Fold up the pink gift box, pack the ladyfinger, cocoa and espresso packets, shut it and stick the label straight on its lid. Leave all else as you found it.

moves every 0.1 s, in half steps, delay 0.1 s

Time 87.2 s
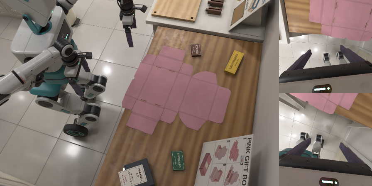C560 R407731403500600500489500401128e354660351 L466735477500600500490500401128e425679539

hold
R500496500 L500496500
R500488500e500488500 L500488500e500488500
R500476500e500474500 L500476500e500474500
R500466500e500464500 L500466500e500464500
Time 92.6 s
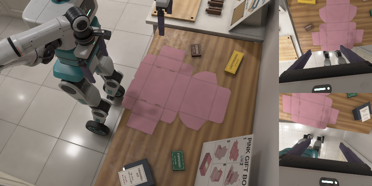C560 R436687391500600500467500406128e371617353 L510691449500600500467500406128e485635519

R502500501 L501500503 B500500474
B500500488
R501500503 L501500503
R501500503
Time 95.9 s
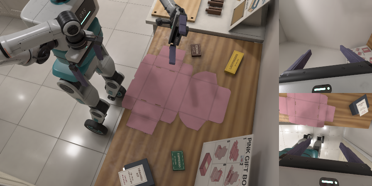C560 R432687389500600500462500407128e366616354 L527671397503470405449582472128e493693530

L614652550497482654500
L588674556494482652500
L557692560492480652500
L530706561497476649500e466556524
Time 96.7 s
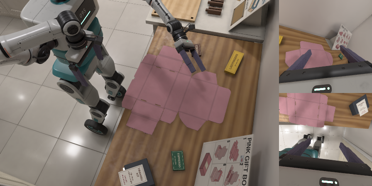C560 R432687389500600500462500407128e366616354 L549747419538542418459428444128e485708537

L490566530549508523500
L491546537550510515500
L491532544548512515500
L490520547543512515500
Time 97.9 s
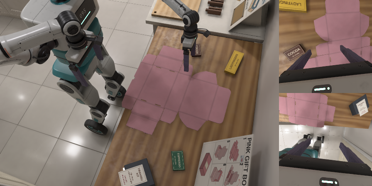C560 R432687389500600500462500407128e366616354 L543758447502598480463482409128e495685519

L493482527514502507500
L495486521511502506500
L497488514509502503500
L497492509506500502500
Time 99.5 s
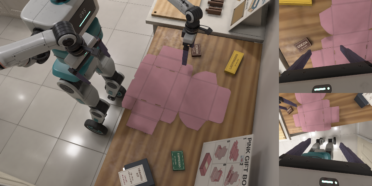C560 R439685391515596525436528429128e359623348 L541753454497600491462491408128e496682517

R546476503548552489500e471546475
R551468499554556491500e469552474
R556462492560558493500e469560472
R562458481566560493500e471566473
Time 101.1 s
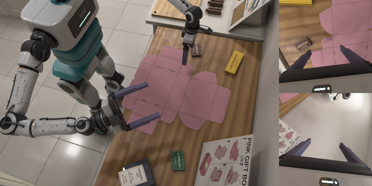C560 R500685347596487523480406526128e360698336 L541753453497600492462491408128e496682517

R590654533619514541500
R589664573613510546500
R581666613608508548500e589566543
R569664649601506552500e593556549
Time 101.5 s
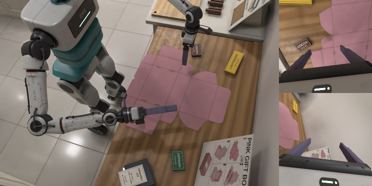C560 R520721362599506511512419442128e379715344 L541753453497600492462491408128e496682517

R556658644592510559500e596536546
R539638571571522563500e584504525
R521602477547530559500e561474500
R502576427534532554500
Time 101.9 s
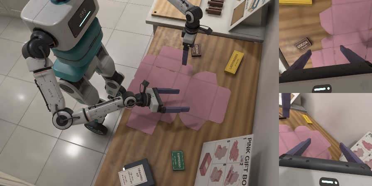C560 R529751378590543509522472407128e396718351 L541753454497600492462491408128e496682517

R490558425531530551500
R482548441530528548500e536460489
R475538455529526546500e535460491
R471526467530524542500e537458492
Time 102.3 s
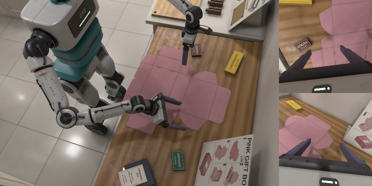C560 R526762364570571505505501400128e404709348 L541753454497600492462491408128e496682517

R467514478529520540500e534458493
R466502488527518539500e531460496
R465494498527516539500e532456499
R466488513523514538500e537458504
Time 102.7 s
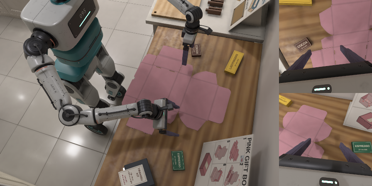C560 R518764361547587513487522403128e411700347 L541753454497600492462491408128e496682517

R469486527515510537500e542460513
R472486531505508535500e551456518
R475484523497508533500e544458520
R476482515496508528500e540464520
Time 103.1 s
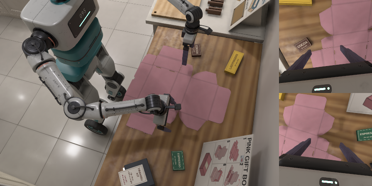C560 R512760367524596516474522406128e421691350 L541753454497600492462491408128e496682517

R478480509495508526500e533466520
R481478506495508521500e528466516
R484480503494508517500e521474514
R485482499494506513500e518480510
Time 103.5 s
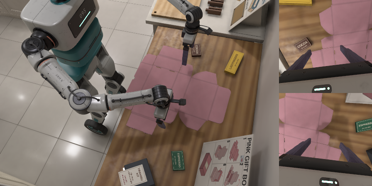C560 R507756368509599511465513407128e427684353 L541753454497600492462491408128e496682517

R489486500494504511500e513484511
R494490500497502508500e510484508
R497494501499502504500e505492504
Re502498501
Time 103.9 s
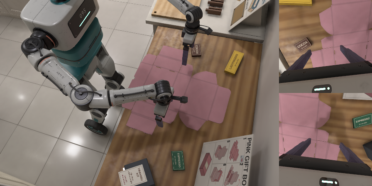C560 R506753368503600508462508408128e429681355 L541753454497600492462491408128e496682517

hold
hold
hold
R500534500502500501460 L502532501502500501460
R498564499502498501460 L502562501502500501460
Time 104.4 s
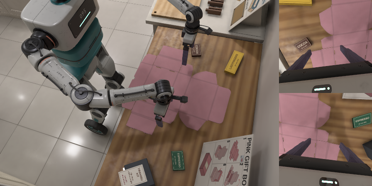C560 R506754368503600508462509408128e429682355 L541754454497600492462491408128e495683516

R500564500500498500460 L500564500500502500460e494526492
R500546500 L500546500e498514493
R499524502499500497460 L500524500501500498460
R500508500501500498460 L500508500500500500460
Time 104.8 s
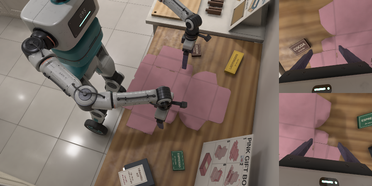C560 R505766368503600508462509408090e429687357 L541766454496600492461492408094e494687515

R501500498500500500464 L500500500500500500460
L499500502500500500480
L500500500
hold
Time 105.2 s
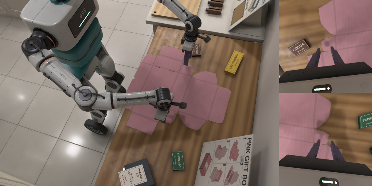C560 R506767368503600508463509408046e429687357 L541767454497600493461492408046e494687515

hold
hold
R497518501 L497518501
R495538502500502500500 L497538503
R494546504 L497546503
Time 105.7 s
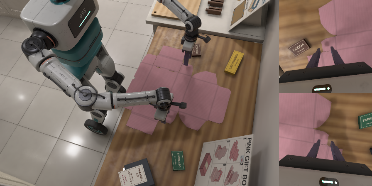C560 R505769368503600508462509408046e429689357 L541769454496600492461492408046e494689514

R494542504 L497542503
R495534502 L497532501
R498524499 L499524502
R500512500 L500512500
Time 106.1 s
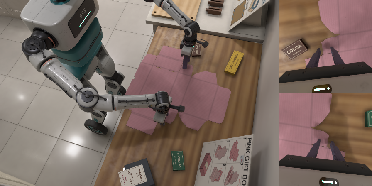C560 R504778369503600508462509408046e429693359 L540778454496600492461492408046e493693513

L500506500
hold
hold
R506506508 L497504490
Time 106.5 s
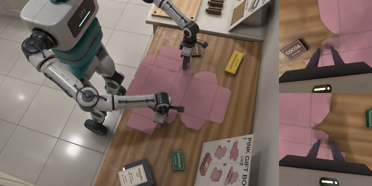C560 R504778369503600508462509408046e429693359 L540778454497600493461492408046e493693513

R509504518 L493504483
R509504522 L491504478
R507504517 L491502482
R506502513 L494502487
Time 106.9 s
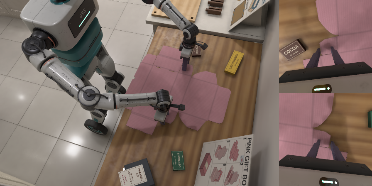C560 R505778371503600507462508408047e430693360 L539778452497600493462493408046e493693511

R505500510 L498498495
R502492507 L498492495
R502484507 L498482495
R504472508505500498500 L496472492496500501500
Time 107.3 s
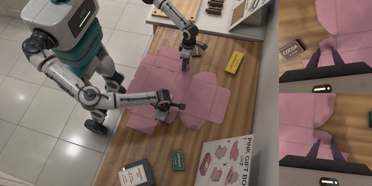C560 R505777372503600507462508408047e430693360 L539776451497600493462493408047e493693511

R507466511 L495466490495500502500
R507462515508500496500 L494462485492502504500
R507460522512498496500 L492462480490502505500
R510460525515498494500e495486490 L490462475485500506500
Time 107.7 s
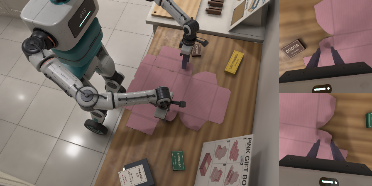C560 R506769374505599512462513408047e429690358 L538769449495599489461488409047e494690514

R510468525517500493500e489492488 L491468478483500507500
R501492503525500490500e472510476 L499490497477500511500
R488518473527500488500e462522468 L512518527473500512500
R484542461527500488500 L517542538471500511500
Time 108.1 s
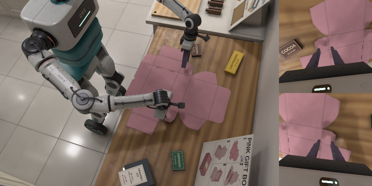C560 R506767374512595528464530412046e424691353 L538767449488595473463470412046e493692521

R487554470525500490500 L514554532475500510500
R498536495520500492500 L502538507482500509500
R509504518513500494500 L492506480488500504500
R513468530512500496500 L488468468488500504500e502490505
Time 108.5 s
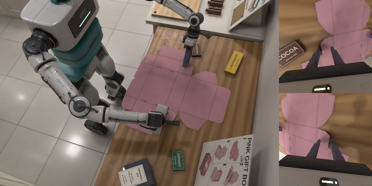C560 R506774372518589542466546418046e421698353 L539774451482589459465455418046e491698523

R513444534512500496500 L485444465485500506500
R521438550512500496500 L480438453488500504500
R525448557508500496500 L475448443494500504500
R526468566 L472468435
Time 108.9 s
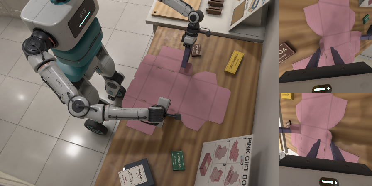C560 R510762382520585549467553422046e422695352 L535762441479585452467448421046e493695523

R527486569 L472488433
R528508567503500499500 L474508436497500501500
R526524560505500498500e526510530 L474524440496500501500
R520538547507500498500 L479538450493500502500
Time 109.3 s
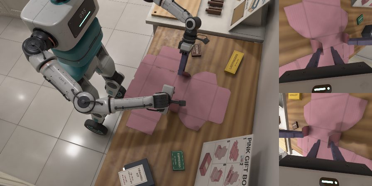C560 R515763396521584551468555423046e427697358 L529763427479584451467446422046e492696515

R515542535507500498500 L485544463492500504500
R509542524 L491542478
R506534515501502498500 L494534487
R502520505 L498518495498500499500
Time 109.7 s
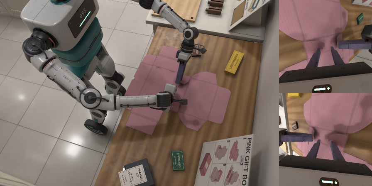C560 R518771402522582553468557424046e429701364 L526771421477582448468443424046e490701509

L499506497
hold
hold
R495468490492498504500 L503468510508500496500e514474515
R488432479485498507500 L507432522515500493500e522450527
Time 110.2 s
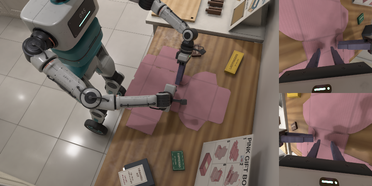C560 R518771402522582552468557424046e429699363 L526771422478583448468444424046e490699510

R479414469478500509500 L507414536522500491500e522440529
R464420469475500510500 L496420547527500490500e519440530
R443438470475500510500 L483438562527500490500
R423462473477500511500 L466462575524500491500
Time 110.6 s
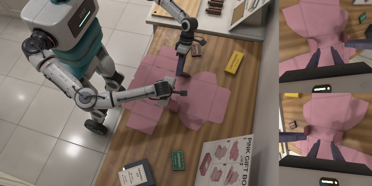C560 R512753396516591537465540415046e426687354 L526753430485592464464461415046e495687519

R409484477480500510500 L451484580520500492500
R403500481482500509500e450480455 L444500582519500494500
R397516485484500509500 L438514582517502495500
R395526491487498508500 L433526583514502496500
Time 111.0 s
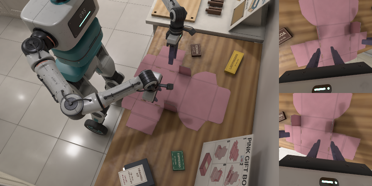C560 R491751391510597522462524411046e414683343 L515751448492597478462477410046e494684535

R396536494489498507500 L432536580513500498500e483498566
R400540495489500507500 L433538576511500498500e481498561
R400540495489500507500 L434538574511500498500
R406540495491500507500 L438540569511500498500
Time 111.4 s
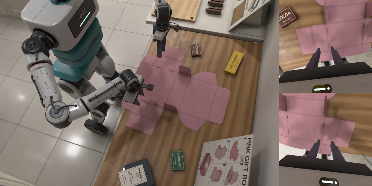C560 R468759389506599513462514409046e402685337 L501758465495599487462486409046e489684549

R436542497494500504500 L456542546509502499500
R471542498 L479542523
R489528500499498502500 L495528509502500501500
hold
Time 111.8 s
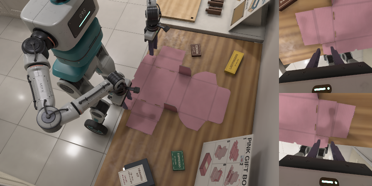C560 R457767389504600509462510408046e397688336 L492767474496600492461491408046e487687553

R500500500499500502500
hold
hold
R497516501 L498516499
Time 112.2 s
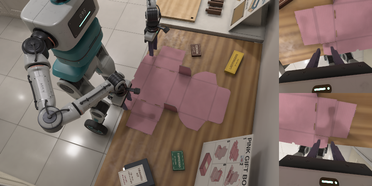C560 R456768389503600508462509408046e397688336 L493767474496600492461491408046e487687553

R496532501 L496532499
R496538499e499508502 L494540498
R496536499 L496536499
R497526501 L497526501
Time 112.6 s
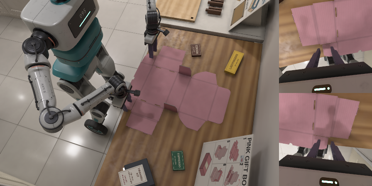C560 R456774389503600508462509408046e397690337 L492774474496600492461491408046e486690552

R499516502 L500516500
R500512500 L500512500
R500512500 L498510499
R504506508 L495506490
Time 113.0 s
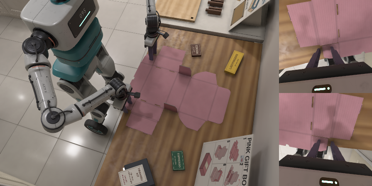C560 R455778389503600508462509408046e397691337 L492778474496600492461491408046e486692552

R509504518 L491502482
R509504522 L490502480
R507502517 L494502485
R504502514 L497500490
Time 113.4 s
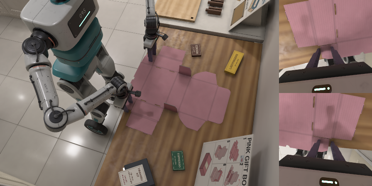C560 R456778391503600507461507408046e400692338 L490778472497600493461492408047e487693549

R502498507 L498498493
R502492505 L499492496
R502482505 L498482495
R502472507505500498500 L496472492
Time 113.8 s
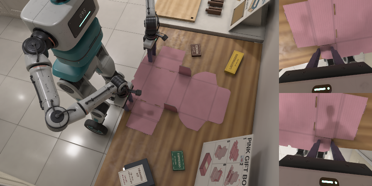C560 R457777392503600507462508408047e400692338 L490777471497600493461492408047e487692549

R503466510 L495466490495500502500
R506464515508500496500 L494462485492500504500
R508462520510500495500 L493462483490500505500
R511462523515500494500 L491462478485500506500
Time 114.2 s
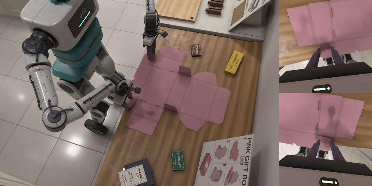C560 R457770393504599511462512408047e399689337 L490770470495599490462489408047e487690551

R509466522520500492500 L491468478481500506500
R502490501525500490500 L500490500475502510500
R491518478527498488500 L509518524472502514500
R486542468527500488500 L513542534473500512500e458500566
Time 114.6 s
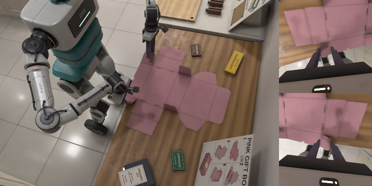C560 R458766394510596526463528411046e388689334 L489766469489596475462473411046e482689560

R488554468525500488500 L515554531473500510500e464504549
R497536490520500492500 L506536506481500506500e479512523
R509504518512502496500 L493504483488498504500
R513468530510500495500 L487468470488500504500
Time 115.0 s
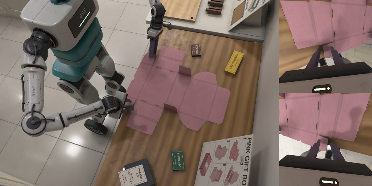C560 R456774391517589542465545418046e380691333 L491774472483590460465456417046e477691566

R513444534513500494500e499482496 L485444465487500506500
R518438545512500496500 L480438453490500505500
R525448557507500498500 L475448443493500502500
R528468567 L472468435
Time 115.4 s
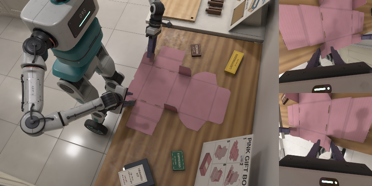C560 R460763400520585549467552422046e383689333 L487763463480586452467448421046e479690565

R530488567 L472488433499500502500
R526508564503500499500 L474508434497500503500
R524524559505500498500 L476526441495500502500
R521536550508500496500 L478538452493500502500
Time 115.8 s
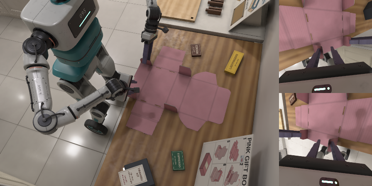C560 R466762414520584550467554422046e394693337 L481762449479584451467446422046e484694554

R515542537508500496500 L483542464493500502500e502526475
R509540524 L489540477e502518482
R504534512 L494534487497500501500
R502520505 L498520495
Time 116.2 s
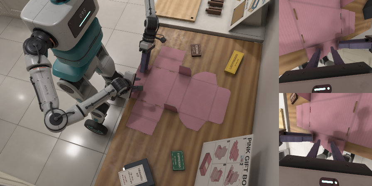C560 R469770422521582553468557424046e398699340 L478770441478582448468443424046e485699549

hold
hold
R499486496497500501500 L505468510508500496500
R497470490495500502500 L512432521515500493500
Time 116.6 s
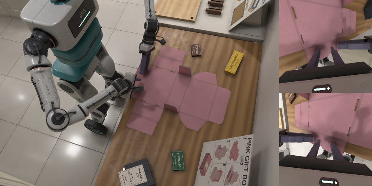C560 R469771422521582553468557424046e398699340 L477771442478583448468444424046e485698549

R496460486493500502500 L521418526522500491500
R494460485490500503500e507468492 L526424528526498492500
R497460484490500505500 L534440524521486505500
R500462483487500506500 L541458521514474520500
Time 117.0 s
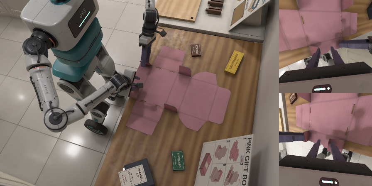C560 R468763419520586547467551421046e399692338 L482754447483591462467459415046e489688547

R500462481487500506500 L545478516507466530500
R501462484487500506500 L547490510503460535500
R506472487487500506500 L547496510503458535500
R514482490485500506500 L548494508503458535500e499500504
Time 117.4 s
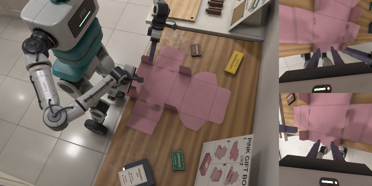C560 R468754415516591538465542416046e403687338 L493750450473588461502460408046e489688549

R517486493485498507500 L546496508503458535500
R519488494485500507500 L546496508503458535500
R522494497483500505500 L546496508503458535500
R525502502483500505500 L547496506501458534500
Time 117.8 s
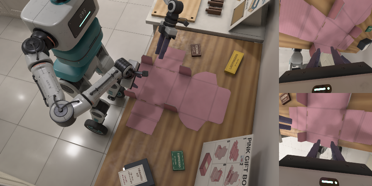C560 R472751413511596527463530412046e413684343 L503749452463580452541468415046e489689548

R526506505485500507500 L548496502501458534500
R526506505485500507500 L547498497503458535500
R523510506488500504500 L548498491503456535500
R522514510491500501500 L546498484503456535500
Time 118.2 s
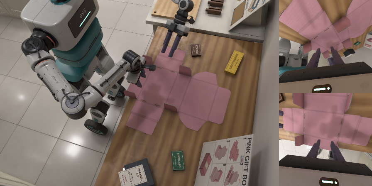C560 R478753414506598516462517409046e423683350 L514748452460570441573485434046e489692546

R522514510493500502500 L543500475503458535500
R524516510493500502500 L541502468501458534500e507508473
R521518512493500502500 L542502464501458534500
R519522513495500502500 L542502459503458535500
